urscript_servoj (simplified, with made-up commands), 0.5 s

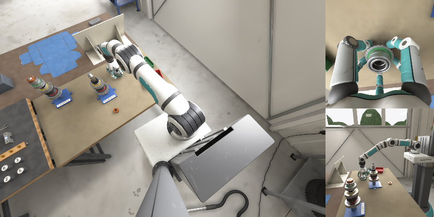R joints -10 75 47 0 59 -16, 770 127 817, 0 0 -100, 90 44 0, 65, tips 0 -40 146, 37 -12 147, 23 33 147, -24 34 147, -40 -12 147. Torso joints 723. Base. Camera -6 157 1645, 32 -21 -92, -53 -85 0
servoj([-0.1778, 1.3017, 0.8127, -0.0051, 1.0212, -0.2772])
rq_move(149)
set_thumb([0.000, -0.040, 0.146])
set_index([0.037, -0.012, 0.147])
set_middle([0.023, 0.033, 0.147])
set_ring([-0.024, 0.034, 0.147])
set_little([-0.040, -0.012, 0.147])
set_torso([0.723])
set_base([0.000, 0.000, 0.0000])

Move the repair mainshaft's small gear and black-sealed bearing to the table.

servoj([-0.1779, 1.2997, 0.8119, -0.0054, 1.0242, -0.2769])
rq_move(120)
set_thumb([0.000, -0.052, 0.146])
set_index([0.050, -0.016, 0.146])
set_middle([0.031, 0.042, 0.146])
set_ring([-0.030, 0.042, 0.146])
set_little([-0.050, -0.016, 0.146])
